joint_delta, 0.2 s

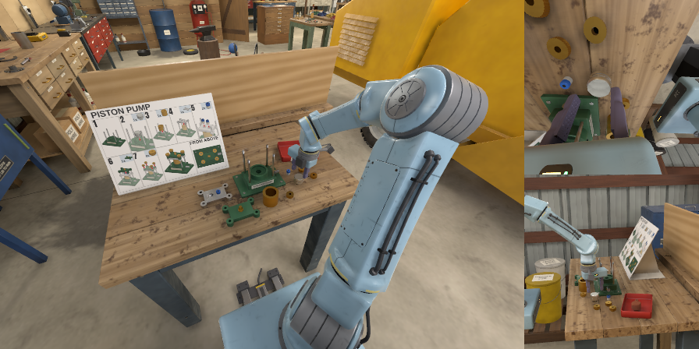R joints 63 29 49 113 -44 59 -120, 456 -195 63, 0 0 -100, -96 -27 0, 48. Torso joints 381. Base. Camera 16 153 573, 67 -28 -69, -38 -92 0

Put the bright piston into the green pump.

R491513488512491474521500 B500500500
